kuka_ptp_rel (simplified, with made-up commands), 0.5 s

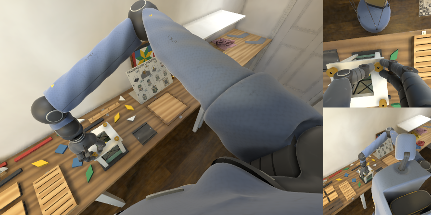R joints 95 0 -111 114 -68 -4 103, 505 176 206, 0 0 -100, -17 99 0, 11, tips 0 -17 175, 15 15 177, -15 16 177. Torso joints 884. Base. Camera 128 -33 895, 58 -26 -77, -40 -91 0

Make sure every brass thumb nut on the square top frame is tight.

PTP_REL {A1 0.09, A2 0.05, A3 -0.08, A4 0.03, A5 0.07, A6 0.09, A7 -1.34}
GRIP(15.4)
SET_thumb({thumb_x 0.0, thumb_y -29.4, thumb_z 14.2})
SET_index({index_x 0.0, index_y 24.8, index_z 10.3})
SET_middle({middle_x 0.0, middle_y 22.0, middle_z 8.7})
